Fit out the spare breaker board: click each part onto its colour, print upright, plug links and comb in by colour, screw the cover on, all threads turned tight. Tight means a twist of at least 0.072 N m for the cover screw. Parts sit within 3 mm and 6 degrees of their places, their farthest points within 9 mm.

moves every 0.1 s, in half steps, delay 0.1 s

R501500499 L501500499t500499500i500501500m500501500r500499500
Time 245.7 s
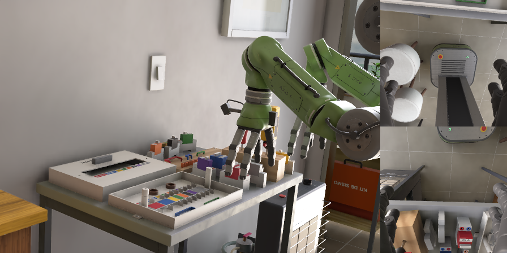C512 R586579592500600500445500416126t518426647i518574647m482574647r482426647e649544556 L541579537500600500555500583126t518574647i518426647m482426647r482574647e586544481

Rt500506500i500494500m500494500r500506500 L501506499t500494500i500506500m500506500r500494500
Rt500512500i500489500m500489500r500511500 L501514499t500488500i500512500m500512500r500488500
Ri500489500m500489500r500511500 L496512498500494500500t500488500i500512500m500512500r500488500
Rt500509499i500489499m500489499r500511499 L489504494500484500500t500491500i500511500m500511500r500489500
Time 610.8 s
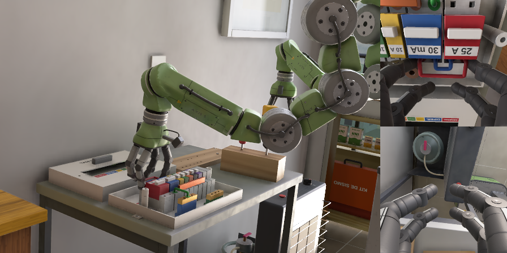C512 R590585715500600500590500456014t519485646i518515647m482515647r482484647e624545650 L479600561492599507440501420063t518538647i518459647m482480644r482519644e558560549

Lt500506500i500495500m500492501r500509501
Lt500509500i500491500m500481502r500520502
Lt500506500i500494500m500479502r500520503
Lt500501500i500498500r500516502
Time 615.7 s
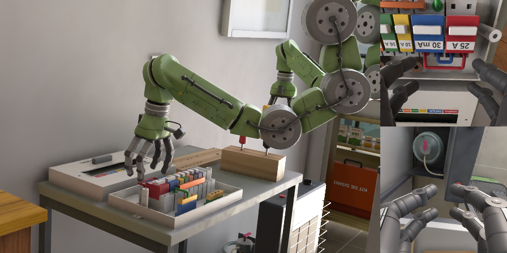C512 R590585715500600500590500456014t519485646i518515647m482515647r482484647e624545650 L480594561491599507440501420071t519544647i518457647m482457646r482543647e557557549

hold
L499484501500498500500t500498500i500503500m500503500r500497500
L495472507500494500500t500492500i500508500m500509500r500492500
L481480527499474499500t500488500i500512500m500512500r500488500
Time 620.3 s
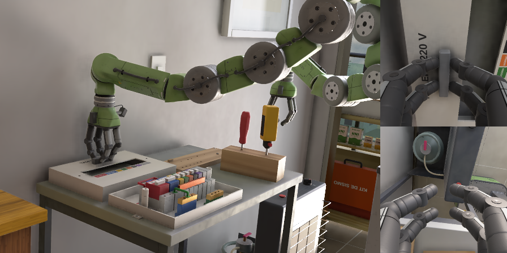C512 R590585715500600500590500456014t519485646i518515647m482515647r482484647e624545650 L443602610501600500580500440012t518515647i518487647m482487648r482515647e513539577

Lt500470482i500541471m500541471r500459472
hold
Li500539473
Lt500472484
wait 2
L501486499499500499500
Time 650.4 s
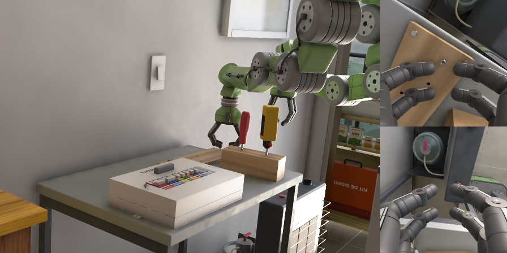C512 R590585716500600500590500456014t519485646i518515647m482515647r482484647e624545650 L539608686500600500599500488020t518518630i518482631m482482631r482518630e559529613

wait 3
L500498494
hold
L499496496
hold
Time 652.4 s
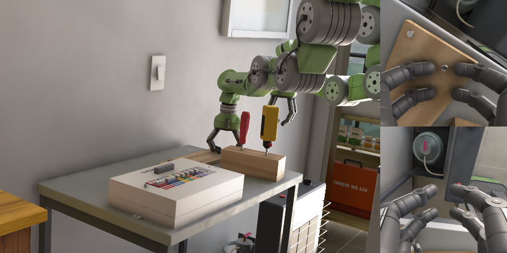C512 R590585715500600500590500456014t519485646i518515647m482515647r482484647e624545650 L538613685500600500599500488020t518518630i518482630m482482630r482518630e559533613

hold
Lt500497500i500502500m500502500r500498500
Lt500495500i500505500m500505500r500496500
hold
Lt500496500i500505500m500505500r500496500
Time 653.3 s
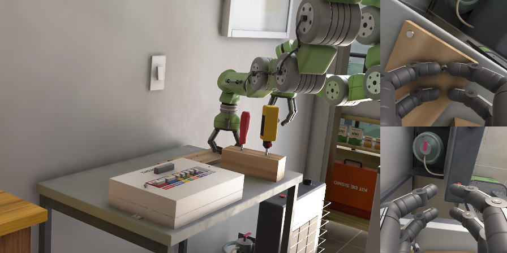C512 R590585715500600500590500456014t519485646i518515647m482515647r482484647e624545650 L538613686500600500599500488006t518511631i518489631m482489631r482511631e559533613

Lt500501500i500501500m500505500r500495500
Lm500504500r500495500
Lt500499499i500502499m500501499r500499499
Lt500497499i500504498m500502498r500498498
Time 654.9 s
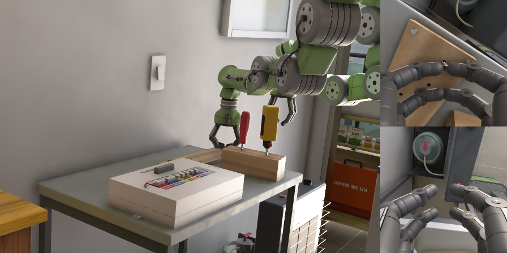C512 R590585715500600500590500456014t519485646i518515647m482515647r482484647e624545650 L538608685500600500599500488003t518510631i518491630m482494630r482507630e559532612

hold
hold
hold
L499486490500494500500
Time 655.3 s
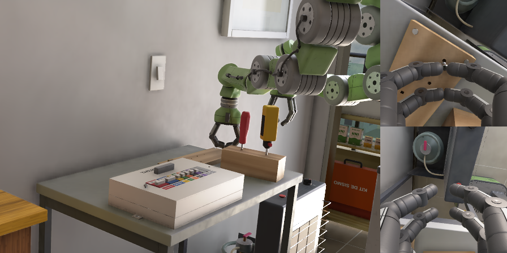C512 R590585716500600500590500456014t519485646i518515647m482515647r482484647e624545650 L538608685500600500599500488003t518510631i518491630m482494630r482507630e559532612

L497472479500484500500
L492466458500466500500
L488468441499452501500
L486472430497442500500
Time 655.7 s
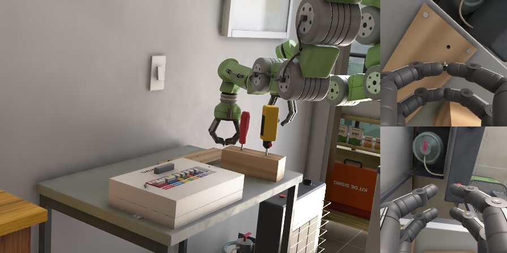C512 R590585716500600500590500456014t519485646i518515647m482515647r482484647e624545650 L537602678499600500599501511003t518510631i518491630m482494630r482507630e560534604

L485474423497434500500
L485476420497430500500
L483476418497428500500
L484476415496428498500
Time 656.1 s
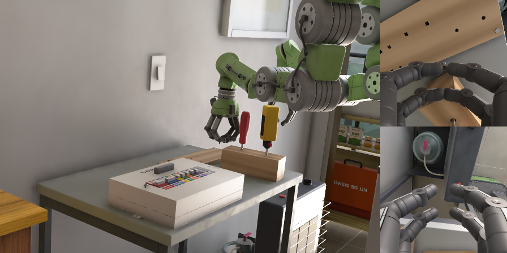C512 R590585715500600500590500456014t519485646i518515647m482515647r482484647e624545650 L533597662500600499582501557003t518510631i518491630m482494630r482507630e561539590

L484480415496428498500
L484482415497428500500
L485484414497428500500
L485486414497428500500
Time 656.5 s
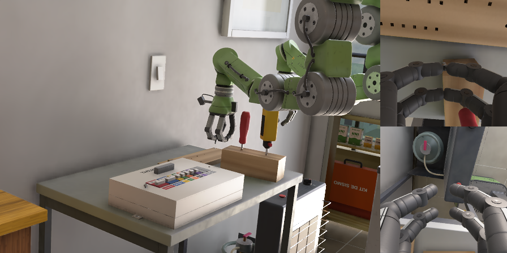C512 R590585715500600500590500456014t519485646i518515647m482515647r482484647e624545650 L530592644501600499542501591003t518510631i518491630m482494630r482507630e563542576

L485490414499428499500
L487492413499428499500
L487494413497428500500t500497498i500503499
L489494413499428501500
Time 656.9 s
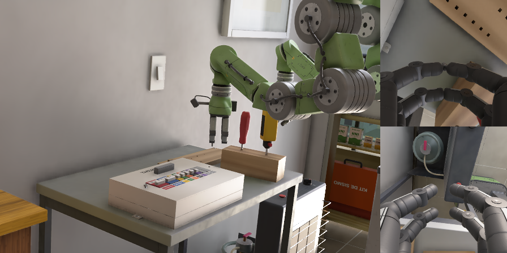C512 R590585715500600500590500456014t519485646i518515647m482515647r482484647e624545650 L527590626502600500491500600003t518510631i518491631m482494630r482507630e567545563

L489496413499428501500
L489498413499430501500
L489498419499432501500
L490500426496438501500
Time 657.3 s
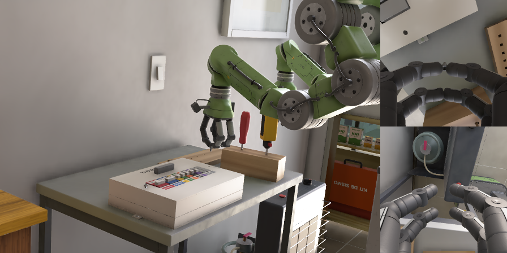C512 R590585715500600500590500456014t519485646i518515647m482515647r482484647e624545650 L525589609501600501443499582003t518510630i518491631m482494630r482507630e573548552

L491502433496444501500
L493506450499460501500
L497508470499476501500
L499506484497488500500
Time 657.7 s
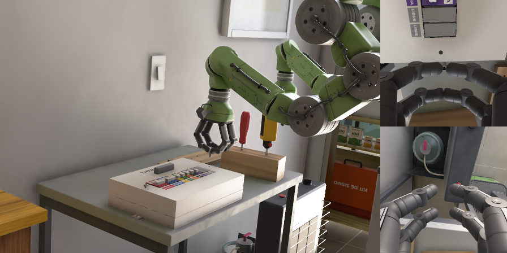C512 R590585715500600500590500456014t519485646i518515647m482515647r482484647e624545650 L523590598500600501421500561003t518510630i518491631m482494630r482507630e577549548

hold
hold
L501500499
hold
hold
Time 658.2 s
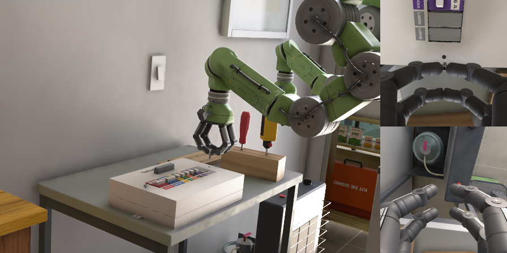C512 R590585715500600500590500456014t519485646i518515647m482515647r482484647e624545650 L523591598500600499420501560003t518510630i518491631m482494630r482507630e577549548

hold
hold
L501500499
hold
hold
L500500500
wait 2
L502506496
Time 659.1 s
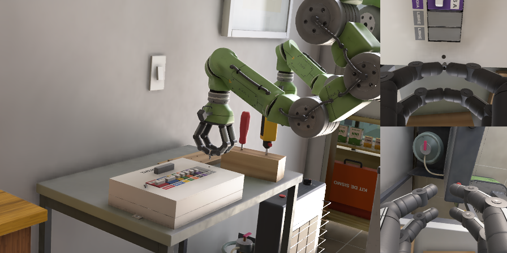C512 R590585715500600500590500456014t519485646i518515647m482515647r482484647e624545650 L523591598500600499420501560003t518510630i518491631m482494630r482507630e577550548

L502512493
L500516494
L500518497
L501514499t500498499i500504497
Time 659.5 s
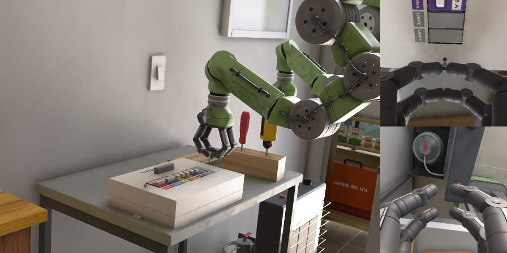C512 R590585715500600500590500456014t519485646i518515647m482515647r482484647e624545650 L523594597500600499420501560003t518510630i518491631m482494630r482507630e578551547

L501510499
L501506499
L501506499
L500504497
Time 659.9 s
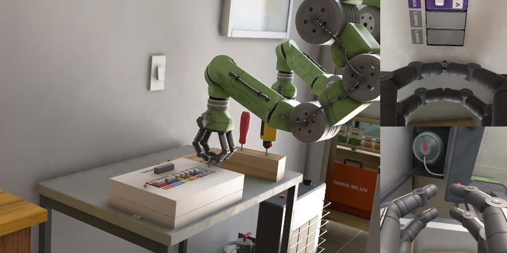C512 R590585715500600500590500456014t519485646i518515647m482515647r482484647e624545650 L523596597500600499420501560003t518510631i518491630m482494630r482507630e578553547

L500502497
hold
L501500499
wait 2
L500500497
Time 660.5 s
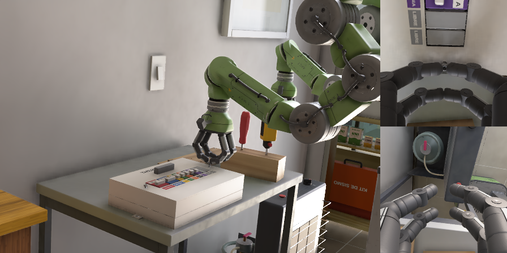C512 R590585715500600500590500456014t519485646i518515647m482515647r482484647e624545650 L523597597500600499420501560003t518510631i518491630m482494630r482507630e578553547

L499502499
L499504499
hold
L501504499
L501504499
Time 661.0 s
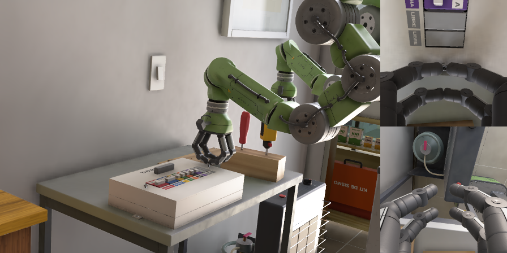C512 R590585715500600500590500456014t519485646i518515647m482515647r482484647e624545650 L523597597500600499420501560003t518510631i518491630m482494630r482507630e578553547

hold
L501500499
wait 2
Lt500499499i500502499m500501499r500499499
Lt500500501i500501500m500501500r500499500
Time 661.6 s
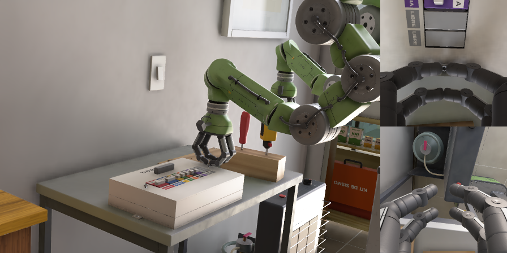C512 R590585715500600500590500456014t519485646i518515647m482515647r482484647e624545650 L523598597500600499420501560004t518510631i518491631m482493630r482508630e578554547

Lt500501500i500499500m500499500r500501500
Lt500502500i500498500m500498500r500502500
Lt500503500i500497500m500497500r500503500
Lt500506500i500493500m500492500r500507500
Lt500506500i500493500m500490500r500509500
Li500494500
Lm500495501r500505501
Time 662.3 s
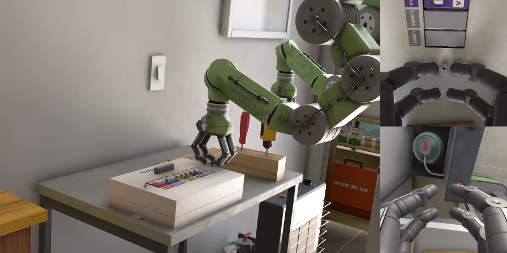C512 R590585715500600500590500456014t519485646i518515647m482515647r482484647e624545650 L523598597500600499420501560016t518517631i518484631m482486630r482515630e578554547

Lt500501500
hold
hold
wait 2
L501484499
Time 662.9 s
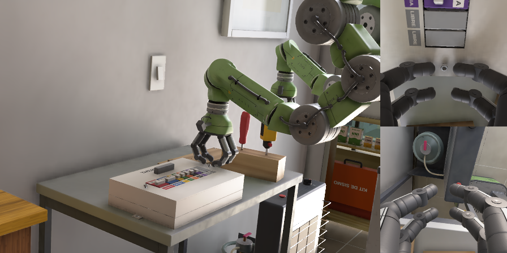C512 R590585715500600500590500456014t519485646i518515647m482515647r482484647e624545650 L523598597500600499420501560020t518518631i518482631m482482631r482518631e578554547

L501470499
L500464497
L500468497
L501480499
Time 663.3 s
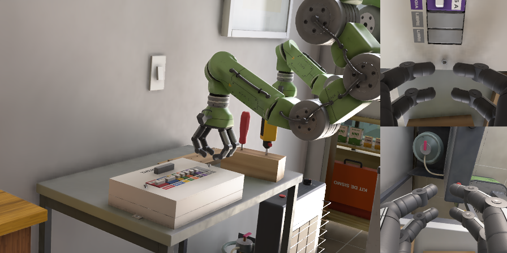C512 R590585715500600500590500456014t519485646i518515647m482515647r482484647e624545650 L523592597500600500420500560020t518518631i518482631m482482631r482518631e577550547

L501492499
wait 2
Lm500499500
Lt500506506i500494506m500493506r500506506
Lt500519514i500477515m500476515r500524515
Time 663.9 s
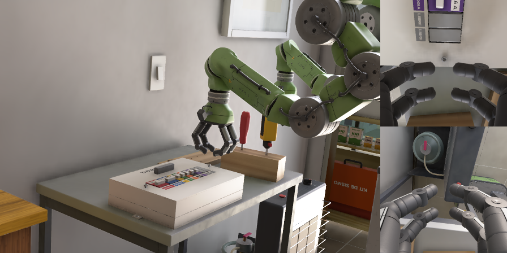C512 R590585715500600500590500456014t519485646i518515647m482515647r482484647e624545650 L523591597500600499420501560020t518518631i518482631m482482631r482518631e577549548

Lt500539517i500457517m500457517r500543517
Lt500547511i500451510m500452510r500549510
Lt500533503
Lt500520498i500482498m500482498r500518498
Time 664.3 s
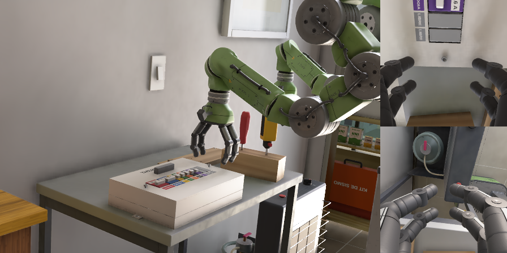C512 R590585715500600500590500456014t519485646i518515647m482515647r482484647e624545650 L523591597500600499420501560108t519561649i518437649m482437649r482563649e577549548

Lm500494498r500506498
Li500498499
hold
R501490499e500490500 L501490499e499494501
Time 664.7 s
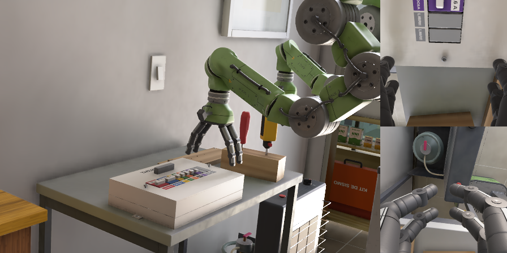C512 R590585715500600500590500456014t519485646i518515647m482515647r482484647e624545650 L523591597500600499420501560126t519574647i518427647m482427647r482574647e577549548

R501474499e500478500 L501476499e499482501
R500460497e499468501 L500462497e497470503
R500460497e499466501 L500462497e499466501
R501462499e499466501 L500464497e499466501
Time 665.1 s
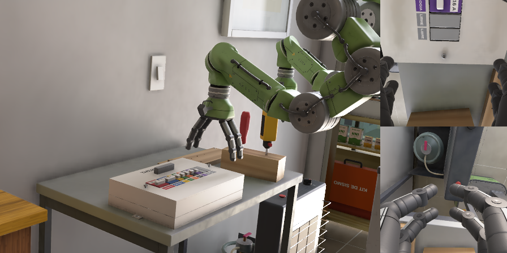C512 R590579715500600500590500456014t519485646i518515647m482515647r482484647e624539650 L523585597500600500420500560126t519574647i518426647m482426646r482574647e577544548

R501466499e500468500 L501466499e500468500
R501468499e500468500 L501468499e500468500
R501468499e500468500 L501468499e500466500
R501466499e500466500 L500466497e500466500
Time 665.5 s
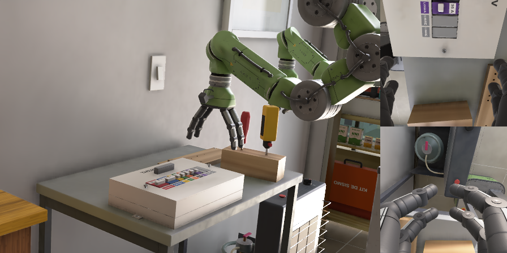C512 R590572715500600500590500456014t519485646i518515647m482515647r482484647e624532650 L523578597500600499420501560126t519574647i518426647m482426646r482574647e577537548

R501466499e500466500 L501466499e499466501
R502466496e500466500 L501466499e500468500
R502470496e500470500 L501472499e500470500
R501482499e500478497 L500482497e500478497
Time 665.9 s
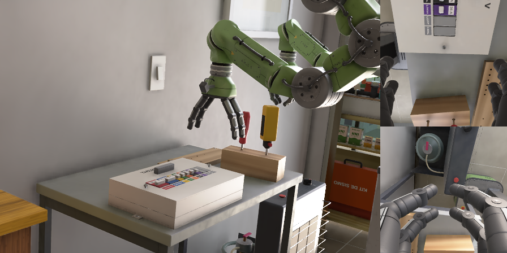C512 R590565715500600500590500456014t519485646i518515647m482515647r482484647e624524650 L523571598500600499420500560126t519574647i518426647m482426646r482574647e577530548

Re500492500
hold
L501500499
R500496497
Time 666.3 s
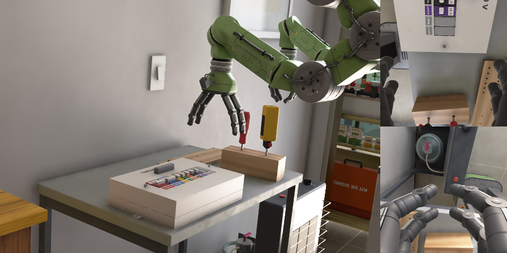C512 R590564715500600500590500456014t519485646i518515647m482515647r482484647e624523650 L523569597500600499420501560126t519574647i518426647m482426646r482574647e577529548

hold
B493500500
B479501499
B463502499
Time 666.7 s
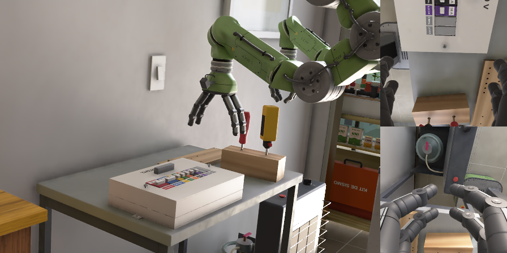C512 R591564714501600500590499456014t519485646i518515647m482515647r482484647e627523648 L524570596501600499420501560126t519574647i518426647m482426646r482574647e580529545

B453502499
B450502499
B456501499
B469501499
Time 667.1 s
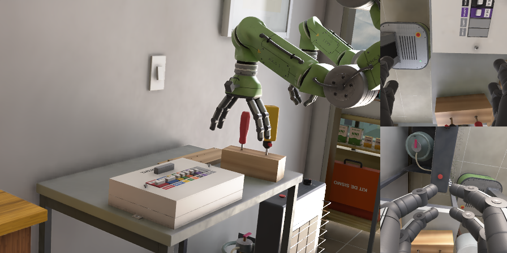C512 R611563699500600501590501455014t519485646i518515647m482515647r482484647e643523635 L543569582500600500420500560126t519574647i518426647m482426646r482574647e596529533

B487500499
hold
hold
hold
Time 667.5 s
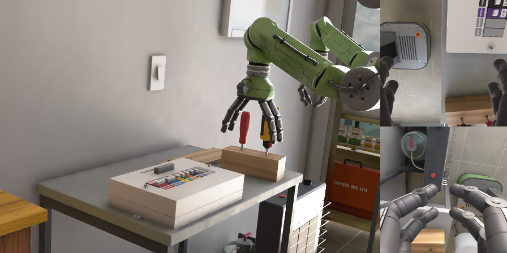C512 R611564699500600500590500455014t519485646i518515647m482515647r482484647e645523634 L543570582501600499420501560126t519574647i518426647m482426646r482574647e597529532

hold
hold
hold
hold
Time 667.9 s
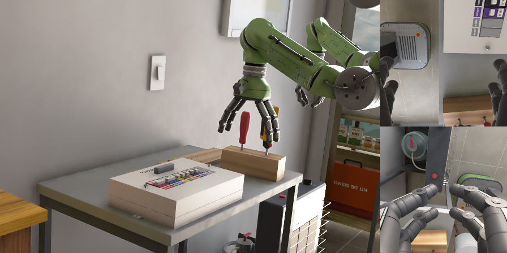C512 R612563698500600500589500455014t519485646i518515647m482515647r482484647e646523633 L545569581500600500420500560126t519574647i518426647m482426646r482574647e598529531

hold
hold
L501490513500492500500t500497500i500503500m500503500r500497500
L510474520500482500500t500492500i500509500m500509500r500491500
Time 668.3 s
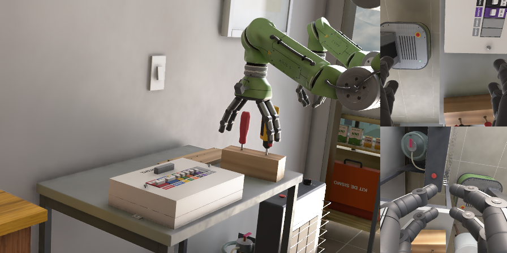C512 R611564699500600500589500455014t519485646i518515647m482515647r482484647e645523633 L544569583500600499419501558126t519573647i518427647m482427647r482574647e597528532

L522466539500464500500t500489500i500512500m500512500r500488500
L530466561500448500500t500490500i500511500m500512500r500489500
L532468578500438500500t500492500i500511500m500511500r500489500
L533470588501432499500t500494500i500511500m500512500r500489500
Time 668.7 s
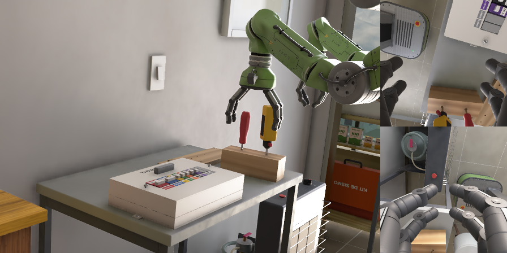C512 R612563699500600500589500455014t519485646i518515647m482515647r482484647e645523633 L549562595500600499404500527104t519561647i518440647m482441647r482560647e593526538

L533472591503428500500t500495500i500511500m500512500r500489500
L535474590503428500500t500494500i500511500m500512500r500489500
L536474586503428500500t500493500i500511500m500512500r500489500
L536472586501428499500t500492499i500512500m500512500r500489500
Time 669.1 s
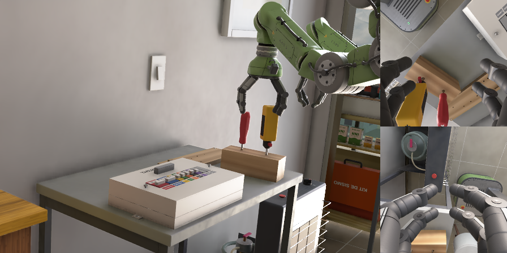C512 R611564699500600500589500455014t519485646i518515647m482515647r482484647e645523633 L556556615500600499403500474084t519553647i518454647m482455647r482547647e589522550

L536472586501428499500t500491500i500511500m500510500r500488500
L535474584503432500500t500491500i500505500m500505500r500495500
L531480577503436500500t500491500i500505500m500503500r500495500
L526488568503444500500t500491500
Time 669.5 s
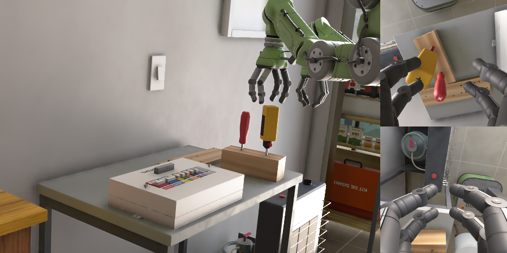C512 R612564699500600500589500455014t519485646i518515647m482515647r482484647e645523633 L564551633500600499428499430064t519542647i518463647m482464647r482538647e587516565

L517500546503462500500t500500499i500504500m500504500r500496500
L510510523503478500500t500498499i500507499m500507499r500492499
L504510504503490500500t500497500i500500499m500501500r500499500e498508507
L501504499t500494500i500504499m500504499r500496499e499500501
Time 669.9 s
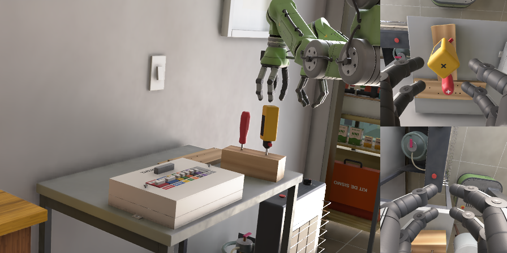C512 R611564699500600500589500455014t519485646i518515647m482515647r482484647e645523633 L566553640500600500444500417054t519538646i518468646m482468646r482532646e587517571

L500500497501500499500t500497500i500497500m500497500r500503500e497498500
L500500497t500499500m500497500e497500503
Le499500501
hold
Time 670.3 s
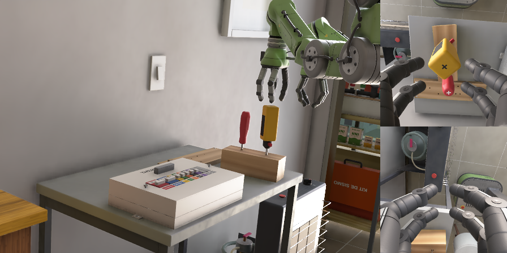C512 R611564699500600500589500455014t519485646i518515647m482515647r482484647e645523633 L566553640500600500444500417053t519535646i518466646m482466646r482534646e587517571

L499500496
L503510492
Re499502501 L505524488e503512489
L505542490500498500500e502518487
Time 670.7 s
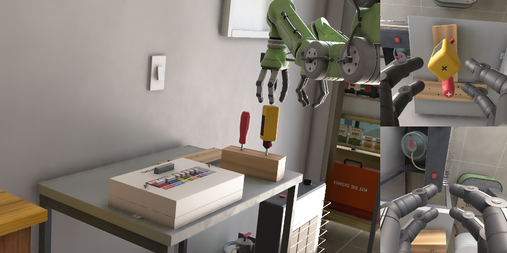C512 R612564699500600500589500455014t519485646i518515647m482515647r482484647e645523633 L567555639500600500444500417054t519535646i518466646m482465646r482534646e587519569

L502556496e503526489
L500562497
L500562497
L500560497
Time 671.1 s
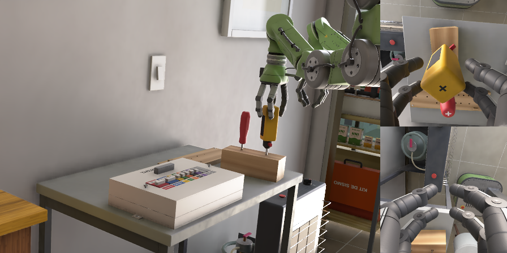C512 R611564699500600500589500455014t519485646i518515647m482515647r482484647e645524633 L567568639501600500444500417054t519535646i518466646m482465646r482534646e588525567

L502558496
L502546496
L500530497
L500514497
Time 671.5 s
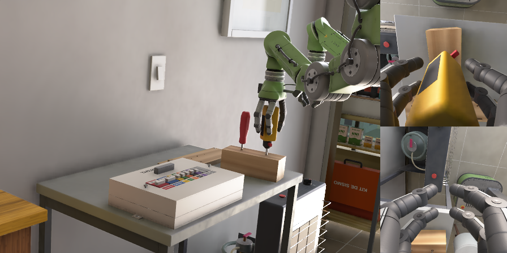C512 R612564699500600500589500455014t519485646i518515647m482515647r482484647e645524633 L567579639501600500444500417054t519535646i518466646m482465646r482534646e588531566

hold
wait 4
L500498494
hold
hold
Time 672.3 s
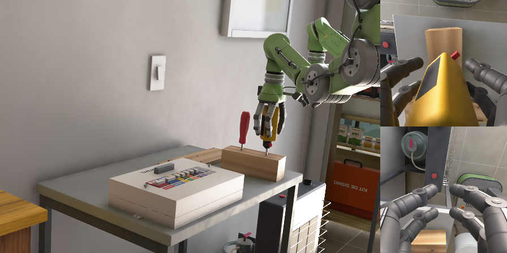C512 R611564699500600500589500455014t519485646i518515647m482515647r482484647e645524633 L567579639500600500444500417054t519535646i518466646m482465646r482534646e588531566

hold
Lt500495500i500505500m500505500r500495500
Lt500489500i500511500m500511500r500489500
Lt500488500i500512500m500512500r500488500
Lt500488500i500511500m500512500r500488500
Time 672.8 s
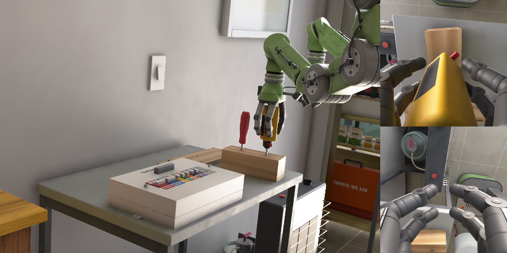C512 R612564699500600500589500455014t519485646i518515647m482515647r482484647e645524633 L567579639500600500444500417037t519526646i518474646m482473646r482526646e588531566

Lt500488500i500511500m500512500r500488500
Lt500495500i500505500m500505500r500495500
Lt500492496i500513495m500513495r500487495
Lt500480489i500530484m500531484r500470484
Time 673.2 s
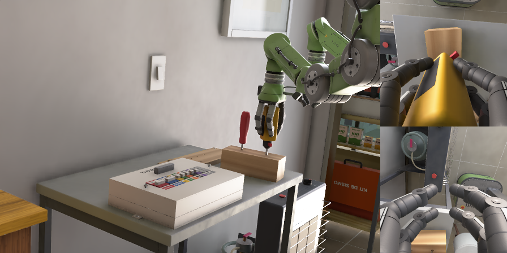C512 R612564699500600500589500455014t519485646i518515647m482515647r482484647e645524633 L567579639500600500444500417024t519519647i518480647m482479647r482520647e588531566

Lt500469482i500544472m500544471r500456471
hold
Li500541474m500541474r500458473
hold
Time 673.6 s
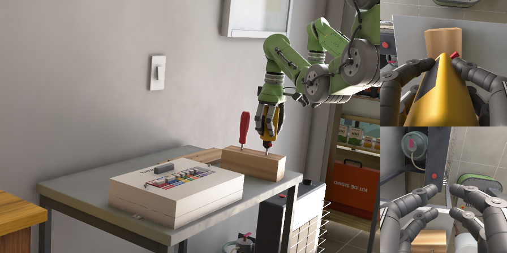C512 R611564699500600500589500455014t519485646i518515647m482515647r482484647e645524633 L567579639501600500444500417019t520517645i518482645m482482645r482518645e588531566

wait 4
L501496499
hold
L500496497
hold
L500492497
L500482497
